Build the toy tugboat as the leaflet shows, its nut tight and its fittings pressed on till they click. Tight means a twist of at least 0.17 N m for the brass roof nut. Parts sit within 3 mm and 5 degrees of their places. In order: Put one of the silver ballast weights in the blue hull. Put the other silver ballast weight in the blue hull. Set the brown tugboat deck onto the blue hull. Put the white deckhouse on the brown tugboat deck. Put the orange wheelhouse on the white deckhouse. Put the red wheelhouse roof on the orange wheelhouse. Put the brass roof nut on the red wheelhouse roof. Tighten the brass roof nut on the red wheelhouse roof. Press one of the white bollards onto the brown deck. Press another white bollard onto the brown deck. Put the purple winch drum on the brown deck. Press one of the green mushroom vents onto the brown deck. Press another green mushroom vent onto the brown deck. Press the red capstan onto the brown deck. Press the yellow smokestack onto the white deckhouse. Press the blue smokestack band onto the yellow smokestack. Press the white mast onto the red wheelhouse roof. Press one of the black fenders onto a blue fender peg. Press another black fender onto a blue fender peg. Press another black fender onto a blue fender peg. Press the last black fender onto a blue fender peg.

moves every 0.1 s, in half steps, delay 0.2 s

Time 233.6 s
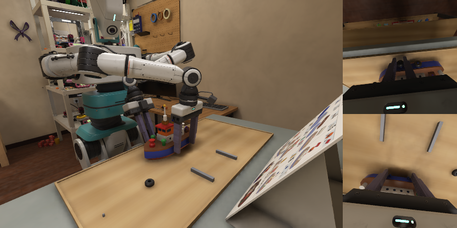C517 R512580397493600507434500425084e443500385 L478581416531591473566500575025e519490467

L504506495
L511504490
R497500504501500502500 L517502485
R481500516505506506500 L532502474497500495500
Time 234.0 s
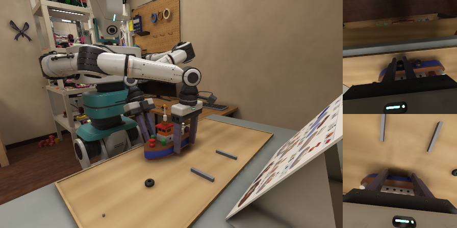C517 R512580397493600507434500425084e443499385 L479581416531591473566500575025e519490467

R465502532507512510500 L546502463493500490500
R466504534507510510500 L541502465491498491500
R474508536 L538502469
R491510522509500509500 L522502482495496496500
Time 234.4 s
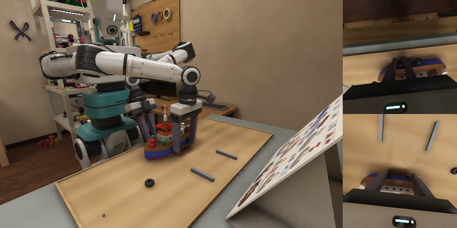C517 R511579397494600506432500427084e442499383 L481581414530592473567499574025e520490467

R508510507505494506500 L506504495499498498500
R507508501504496503500 L502504499500500500500
hold
hold
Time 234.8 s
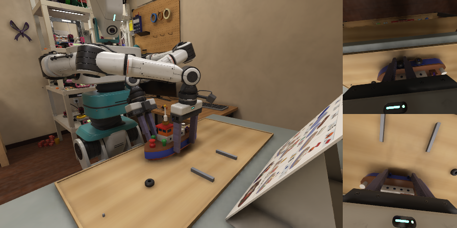C517 R513580397493600506435500424084e443499385 L481581413531591474566499575025e520490467

R500500500501502502500
hold
L500500500500500500500
hold
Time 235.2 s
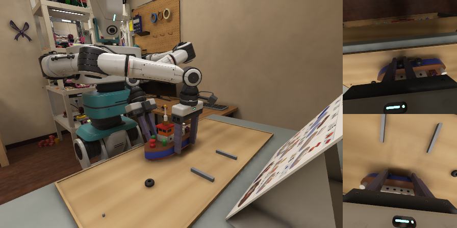C517 R513580397493600507434500425084e444500385 L481581413531591474566500575025e520490467

hold
hold
L500500500500500500519
hold
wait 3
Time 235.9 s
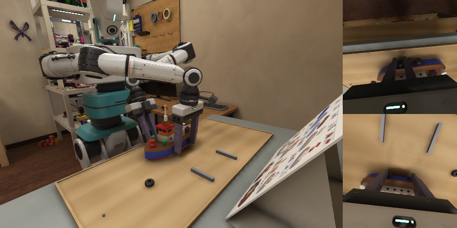C517 R513580397493600507434500425084e444500385 L481581413531592474565500576025e520490467

hold
hold
R500486500 L495492507500502500500
R499468498 L486482516
R488466468489504497500 L480466535507500510500
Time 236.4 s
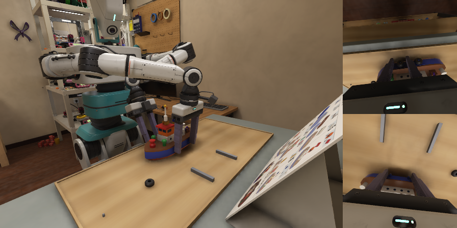C517 R513580397493600507434500425084e444500385 L481581414530592474566500575044e520490467

R472478429477510490500 L478452554518500522500
R462492400466514482500 L479448567526500529500
R457504387458516479500 L478450570527500531500
R455506384453520475500 L485466549520500521500
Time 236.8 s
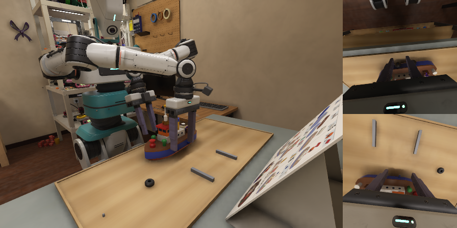C517 R510574389497600498431496427084e439494380 L477573421523595479566500575044e523487472

R455504384449520470500 L494488519509500509500
R455502384447520467500
R456500385448520464500
R456498385451518462500e450528465
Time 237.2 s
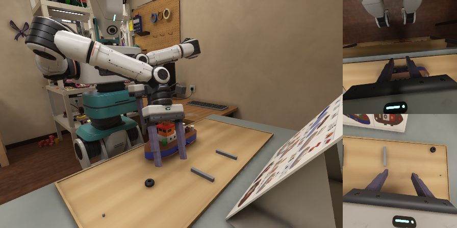C517 R498575360515589457419486444084e424485369 L474566431508599493566500575044e528485480

R457498387453514461500
R456498390458512463500
R458496398464508469500
R466496421473506478500e470524486
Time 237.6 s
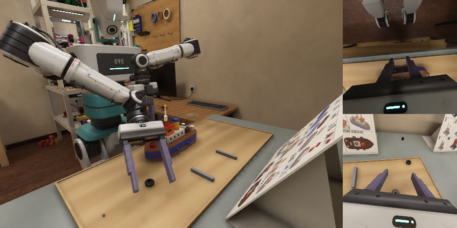C517 R489575338528564429410492457084e413489362 L474566431508599493566500575044e528485480

R477498447485502488500
R490498472493502495500
hold
R500500500500500500500
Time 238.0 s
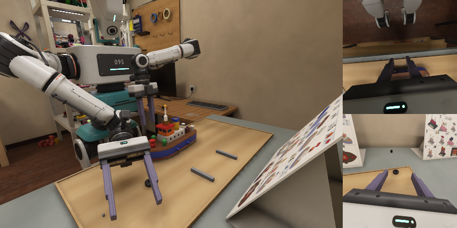C517 R481574319534543416407500462084e405495358 L474566431508599493566500575044e528486480

hold
hold
B507500500
B521500500
B532500500
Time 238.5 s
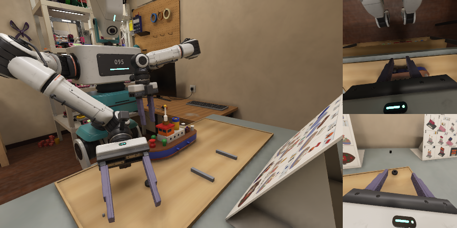C517 R481574319534542416407500463084e405495358 L474566431508599493566500575044e528485480

B532500500
B522500500
hold
hold
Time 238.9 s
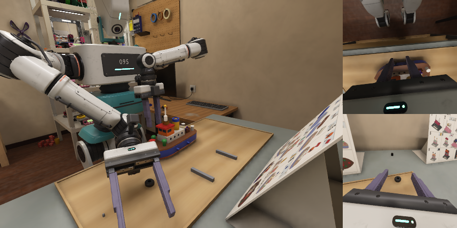C517 R490575311534543416407500463084e413495350 L483567423508600493566500575044e537485472

R499498503
hold
L502500499
hold
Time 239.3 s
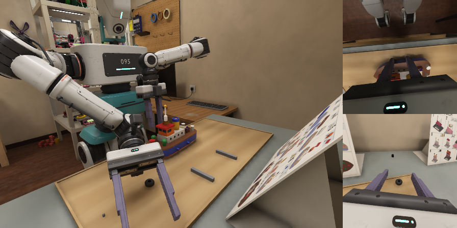C517 R491574310534542416407500463084e415495349 L484566422508599493566500575044e538486471

hold
hold
R500500500500500500460
hold
hold
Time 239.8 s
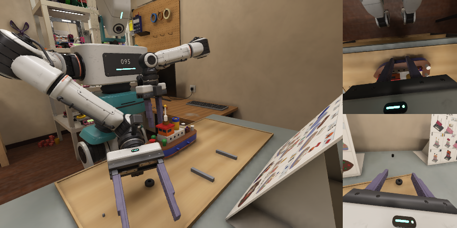C517 R491574310534543416407500463084e415495349 L484566422508599493566500575044e538485471

hold
hold
hold
R500502500
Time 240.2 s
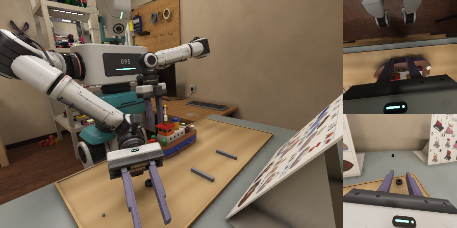C517 R491574310534542416407500463044e415495349 L484566422508599493566500575044e538485471

R499510498
R498520496
R498528496
R499532498
R500524500
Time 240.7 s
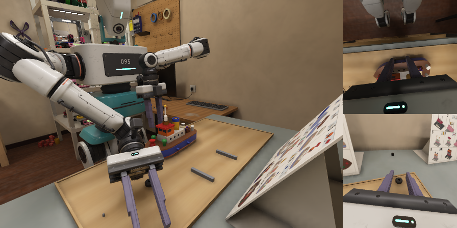C517 R490577309534543416407500463044e415497349 L484566422508599493566500575044e538485471

R498514501
R500504500
hold
R500500500
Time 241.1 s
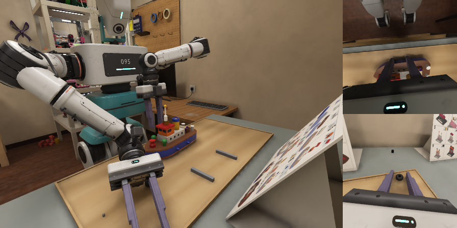C517 R490582309534542416407500463044e416501349 L484566422508599493566500575044e538485471

hold
R500500500500500500460 L500500500500500500511
R500500500500500500460
R500500500500500500460
hold
R500500500500500500462
hold
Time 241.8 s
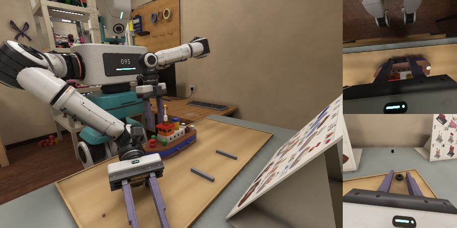C517 R490582309534542416407500463038e416501349 L484566422508599493566500575055e538485471

R500498500 L500502500
R502484504501500502500 L501518497
R505470513505500506500e498468501 L504540495
R514476549520498517500e514454509 L503554496
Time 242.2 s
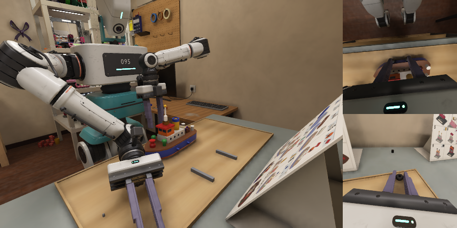C517 R490582310534543416407500463026e416501349 L484567422508599493566500575055e538486471

R529494591534496532500e522464511 L501556497
R534504613548494545500e533474516 L502540499
R532506618557490549500 L500522500
R532506623564486550500 L500510500
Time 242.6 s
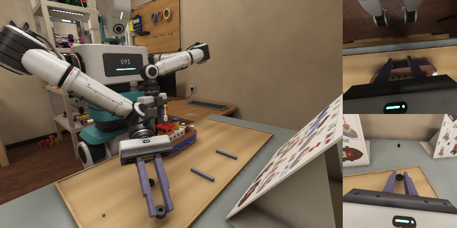C517 R494578320529558424408493460026e418493350 L485577421508599494566500575055e538492469

R530504622566486549500
R527502621567484546500
R526498619567482542500
R524496611560484534500
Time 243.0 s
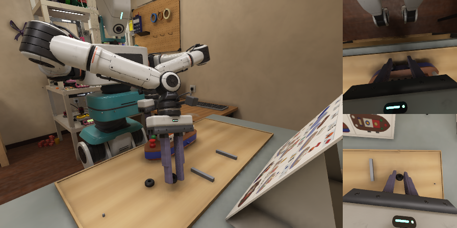C517 R502578350501595467419481444026e430490356 L485580421508599493566500575055e538493468

R522494599552488527500
R523494587545490522500
R518500569533492516500
R516510553524494512500
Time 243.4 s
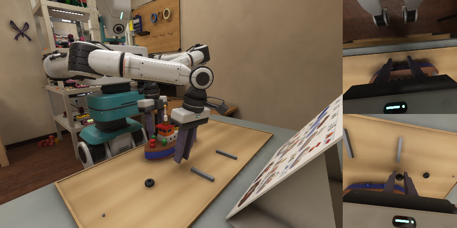C517 R508577374478597510430492429026e446499368 L485580421508599493566500575055e538493468

R514514545519496510500
R509514531512498505500
R504514512
R501510497500500500500
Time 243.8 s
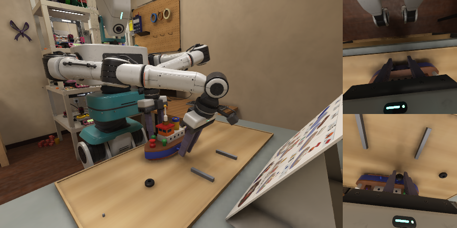C517 R511579386468591527434500425026e459508385 L485580421508599493566500575055e538493468

hold
R500502500
hold
hold
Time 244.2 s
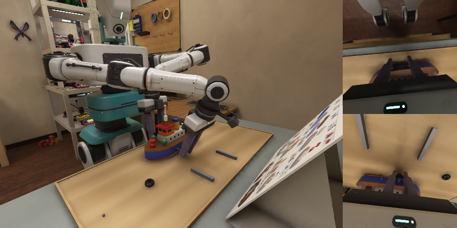C517 R511581387468591528434500425026e462510390 L485580421508599493566500575055e538493468

hold
R496498502 L502500499
R490496507 L504500498
R491498509 L503500496
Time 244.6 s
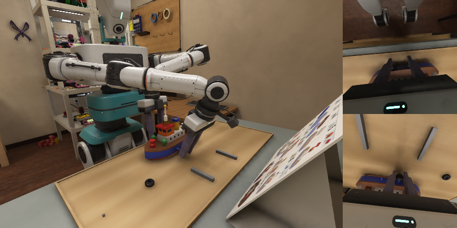C517 R511581387468591528434500425026e461510389 L485580421508599493566500575055e538493469

R492500506
R494504505 L502500499
R496504505
R493502508
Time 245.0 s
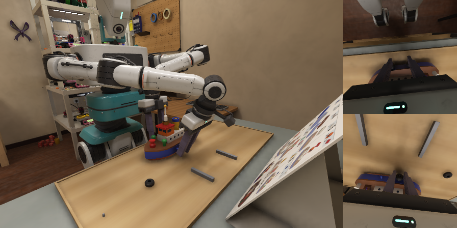C517 R509581388468591527434500425026e458508382 L485580421508599493566500575055e538493469

R486498512 L505500497
R473496521505500504500 L519500484495494496500
R464498530509500509500e484492477 L534500471493488490500
R466498534e491500487 L538498469493488490500
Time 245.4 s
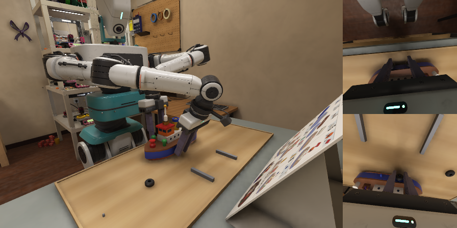C517 R507581390469591527434500425026e455508378 L485580421507600494566500575055e538493469

R474502532e500508500 L536498470
R491506518506494508500 L519496484495496494500
R505506506504496503500 L502498499496502497500
R505504502503498501500 L496498505
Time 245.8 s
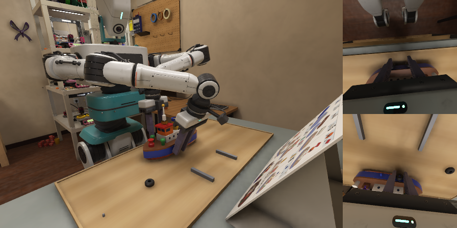C517 R506580390469591528433500426026e452506374 L485580421507600495566500575054e538493469

hold
R503498501499500498500 L498500501499498498500
hold
hold
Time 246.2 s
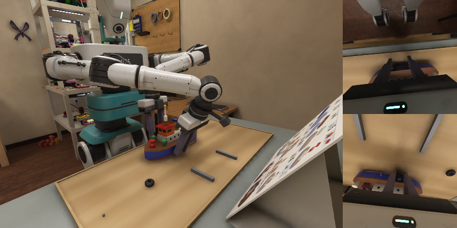C517 R507581390468590528434500425026e455507377 L485580421507600493566500575055e538493469

hold
hold
hold
L498500501
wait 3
R500500500500500500500
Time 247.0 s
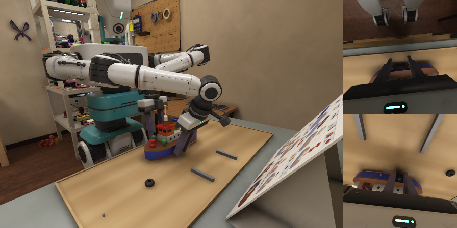C517 R507581390468591528434500425026e454507377 L485580421508599493566500575055e538493469

hold
hold
hold
R500500500500500500517
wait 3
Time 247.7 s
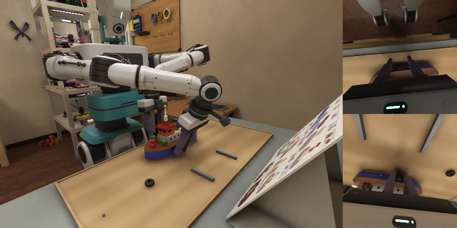C517 R507581390468591528435500424026e455507378 L485580421507599493566500575055e538493469

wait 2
R503494496
R512484489500502500500
R514472484502498495500
R503460480504490482500
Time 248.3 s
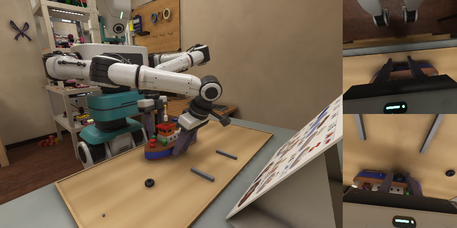C517 R507581390468591528434500425043e455507378 L484580421507599493566500575055e538493469

R489458474509484470500
R478478466512478458500
R473500462513474451500
R473508460513470443500
